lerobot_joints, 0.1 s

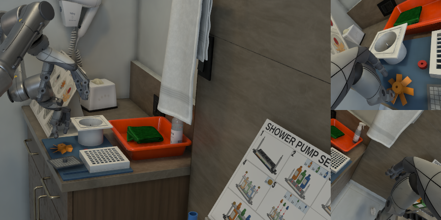R joints 59 76 -23 114 -105 95 -135, 553 -294 362, 0 0 -100, 100 0 0, 104, tips 9 -10 133, 25 112 135, 7 113 135, -11 113 131. L joints 86 42 -104 114 55 -89 142, 630 135 78, 0 1 -100, -72 -70 0, 22, tips 14 -24 134, 16 -77 135, 7 -47 80, -11 -43 71. Torso joints 715. Base. Camera 293 -1726 818, 35 88 -32, 93 -35 6
{"right_j1.pos": 59.0, "right_j2.pos": 75.7, "right_j3.pos": -22.8, "right_j4.pos": 113.7, "right_j5.pos": -105.3, "right_j6.pos": 94.6, "right_j7.pos": -135.0, "right_grip.pos": 100, "right_thumb_x.pos": 8.8, "right_thumb_y.pos": -9.9, "right_thumb_z.pos": 133.1, "right_index_x.pos": 24.9, "right_index_y.pos": 112.2, "right_index_z.pos": 134.9, "right_middle_x.pos": 6.5, "right_middle_y.pos": 112.7, "right_middle_z.pos": 135.3, "right_ring_x.pos": -11.4, "right_ring_y.pos": 113.1, "right_ring_z.pos": 131.4, "left_j1.pos": 85.8, "left_j2.pos": 41.9, "left_j3.pos": -103.6, "left_j4.pos": 113.8, "left_j5.pos": 54.6, "left_j6.pos": -88.8, "left_j7.pos": 141.8, "left_grip.pos": 21, "left_thumb_x.pos": 14.2, "left_thumb_y.pos": -24.1, "left_thumb_z.pos": 133.9, "left_index_x.pos": 16.5, "left_index_y.pos": -76.8, "left_index_z.pos": 135.3, "left_middle_x.pos": 7.1, "left_middle_y.pos": -47.1, "left_middle_z.pos": 80.2, "left_ring_x.pos": -10.7, "left_ring_y.pos": -43.2, "left_ring_z.pos": 70.9, "t1.pos": 714.6, "forward.pos": 0.0, "left.pos": 0.0, "turn_left.pos": 0.0}

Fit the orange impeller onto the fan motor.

{"right_j1.pos": 59.0, "right_j2.pos": 75.7, "right_j3.pos": -22.8, "right_j4.pos": 113.7, "right_j5.pos": -105.3, "right_j6.pos": 94.6, "right_j7.pos": -135.1, "right_grip.pos": 100, "right_thumb_x.pos": 8.8, "right_thumb_y.pos": -9.9, "right_thumb_z.pos": 133.1, "right_index_x.pos": 24.9, "right_index_y.pos": 112.2, "right_index_z.pos": 134.9, "right_middle_x.pos": 6.5, "right_middle_y.pos": 112.7, "right_middle_z.pos": 135.4, "right_ring_x.pos": -11.4, "right_ring_y.pos": 113.0, "right_ring_z.pos": 131.4, "left_j1.pos": 84.4, "left_j2.pos": 41.1, "left_j3.pos": -104.1, "left_j4.pos": 112.7, "left_j5.pos": 53.3, "left_j6.pos": -88.3, "left_j7.pos": 142.1, "left_grip.pos": 21, "left_thumb_x.pos": 14.4, "left_thumb_y.pos": -24.3, "left_thumb_z.pos": 133.9, "left_index_x.pos": 16.6, "left_index_y.pos": -77.1, "left_index_z.pos": 135.2, "left_middle_x.pos": 7.0, "left_middle_y.pos": -47.1, "left_middle_z.pos": 79.7, "left_ring_x.pos": -10.7, "left_ring_y.pos": -43.2, "left_ring_z.pos": 70.5, "t1.pos": 714.6, "forward.pos": 0.0, "left.pos": 0.0, "turn_left.pos": 0.0}
